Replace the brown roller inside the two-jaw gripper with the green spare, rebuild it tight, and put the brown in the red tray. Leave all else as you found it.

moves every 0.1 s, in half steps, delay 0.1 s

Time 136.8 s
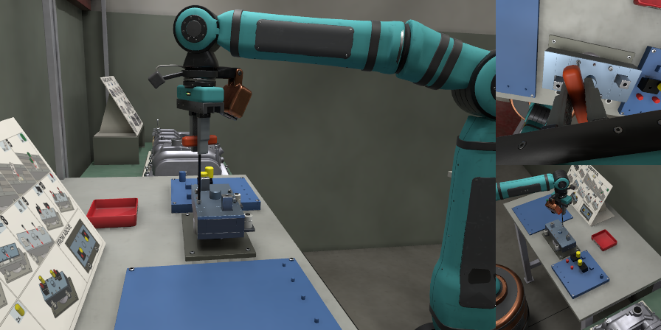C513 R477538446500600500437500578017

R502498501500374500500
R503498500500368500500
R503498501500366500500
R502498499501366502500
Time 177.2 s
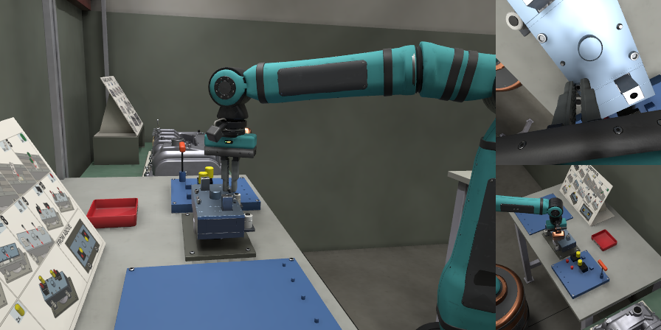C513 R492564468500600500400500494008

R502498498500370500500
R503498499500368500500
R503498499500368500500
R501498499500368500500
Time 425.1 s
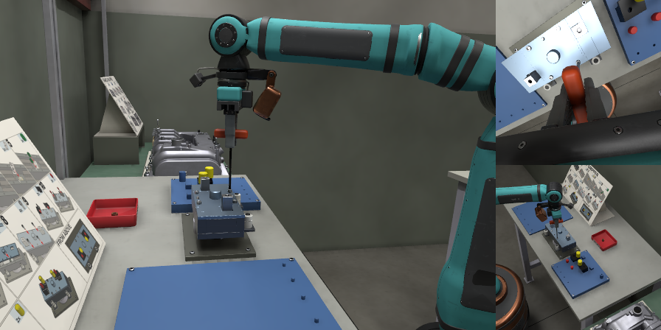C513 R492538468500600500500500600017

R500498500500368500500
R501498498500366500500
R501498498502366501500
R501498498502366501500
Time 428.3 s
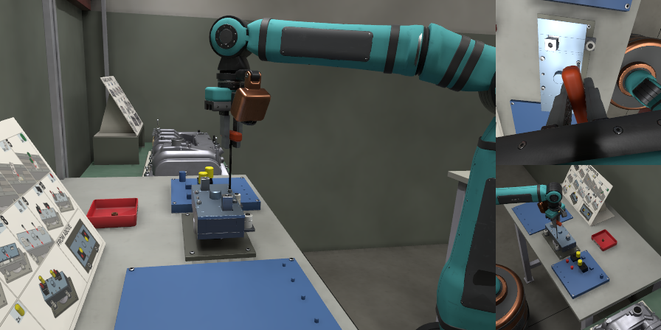C513 R492539468500600500586500551017

R501500498500626500500
R501498498500632500500
R502498500500634502500
R502498500500634502500
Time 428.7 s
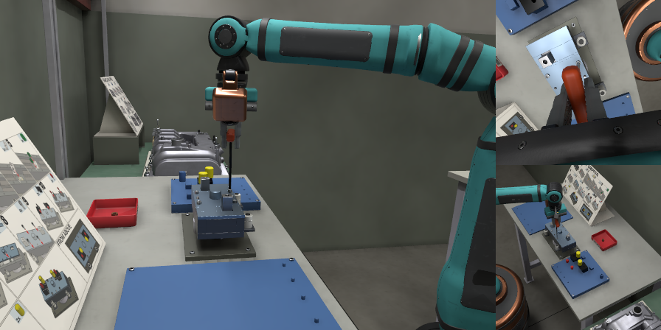C513 R492539468501600500598499481017

R502498499501634502500
R502498499501634502500
R502498499501634502500
R501498498500634503500
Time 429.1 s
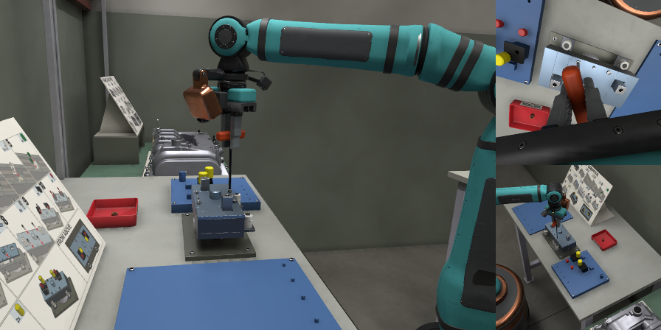C513 R492539468500600500543500410017

R503498499501634503500
R502498500500634502500
R502498500500634502500
R500498500500634500500
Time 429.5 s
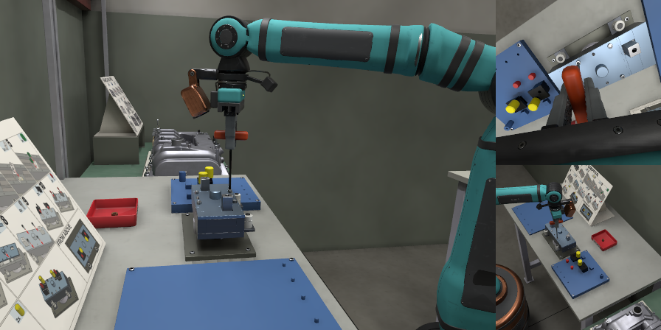C513 R492539468500600500473500404017

R502498499500634500500
R502498499500634500500
R501498499501634501500
R501498498502634501500
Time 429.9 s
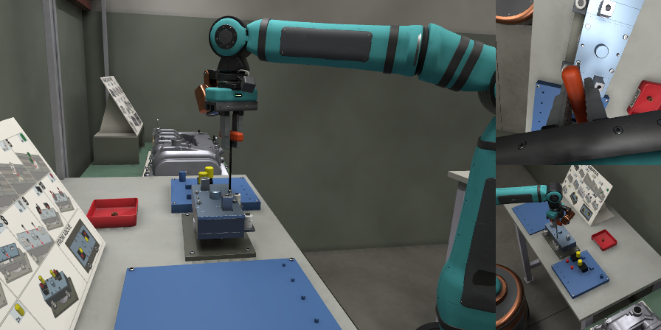C513 R492539468500600500411500455017

R501498498500634500500
R502498500500634502500
R502498500500634502500
R502498500500634502500
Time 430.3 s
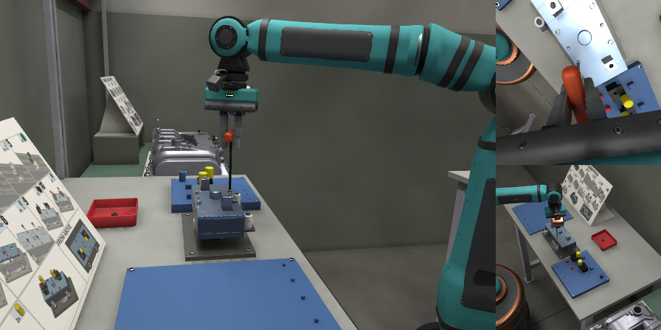C513 R492539468500600500410500544017

R502498499500634500500
R502498499498634501500
R503498500499636502500
R503498499499628502500
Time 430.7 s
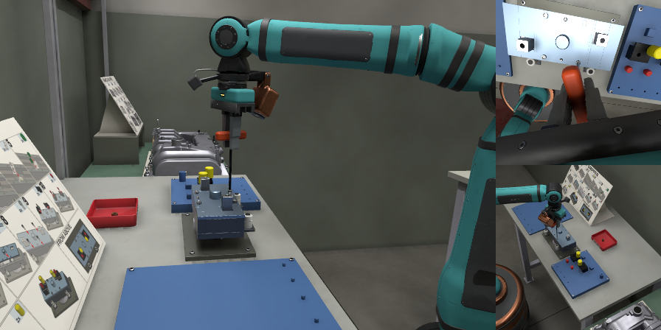C513 R492539468500600500472500596017

R502492501500590500500
R500488500500536500500
R502486500500466500500
R502490500500412502500
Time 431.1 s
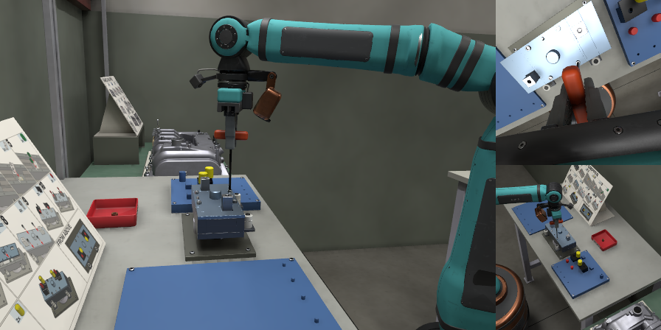C513 R492539468500600500508500600017

R502496500500378500500
R500498500500368500500
R501498498501366498500
R503496499500366500500
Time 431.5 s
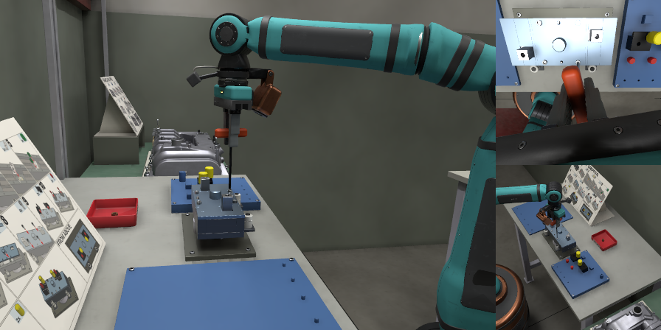C513 R492538468500600500441500581017

R503498497501366501500
R502498499501368502500
R502498499500366500500
R502496500500366500500
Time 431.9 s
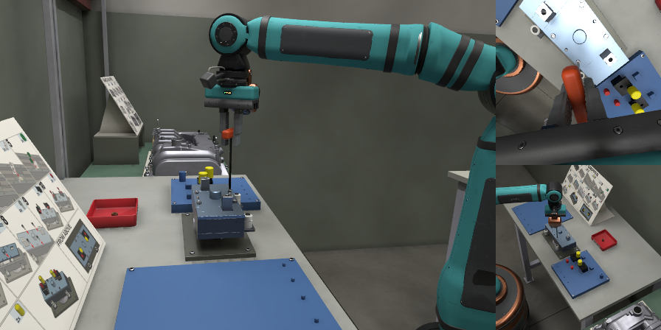C513 R492538468500600500400500502017

R502498500500366500500
R502498498500366500500
R503498499500366500500
R501498498500366500500
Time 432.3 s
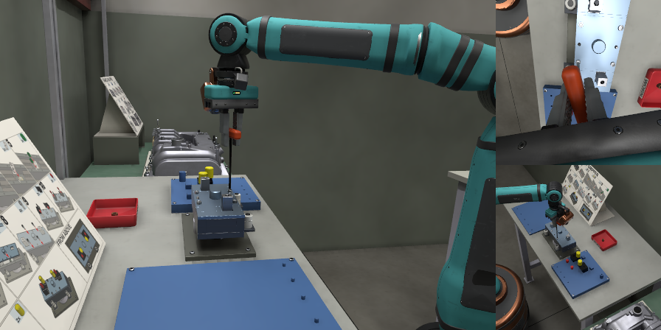C513 R492538468500600500424500435017

R501496499499366501500
R502496499498366501500
R504496499500366500500
R504498499500366500500
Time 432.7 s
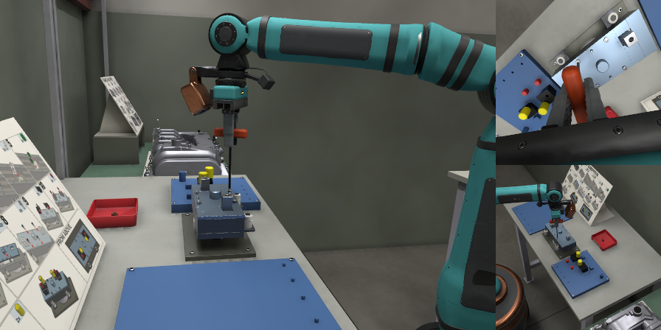C513 R492538468500600500496500400017

R502498498500366500500
R502498499500366500500
R503498499500366500500
R503498500500366500500
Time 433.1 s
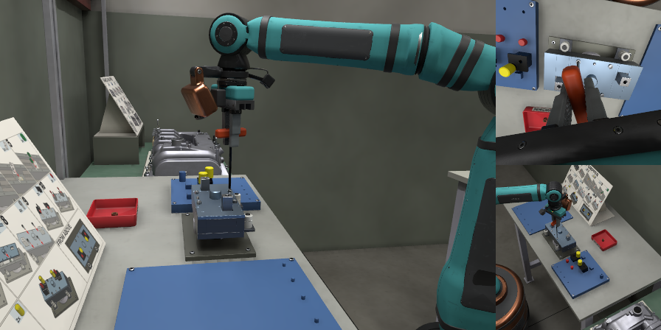C513 R492538468500600500578500437017

R503498500499366498500
R503498501499366498500
R502498499500364500500
R502498500500372500500
